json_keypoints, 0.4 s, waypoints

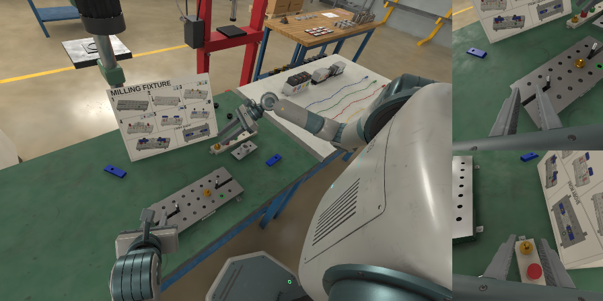R 535 -326 937, 46 55 -70, 76 -64 0, 43. L 479 112 992, 48 -54 -69, -75 -66 0, 28. Camera 220 255 1603, 29 -60 -75, -84 -54 10
{"right": {"points": [479.5, -391.8, 1020.9, 510.8, -305.7, 937.2, 559.4, -346.6, 937.4]}, "left": {"points": [421.6, 177.5, 1074.7, 461.3, 96.5, 992.0, 497.1, 128.3, 992.0]}}

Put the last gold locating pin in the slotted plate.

{"right": {"points": [490.6, -380.3, 980.6, 523.8, -295.8, 896.9, 568.5, -333.4, 897.0]}, "left": {"points": [421.8, 177.6, 1074.7, 461.5, 96.6, 991.9, 497.3, 128.4, 991.9]}}
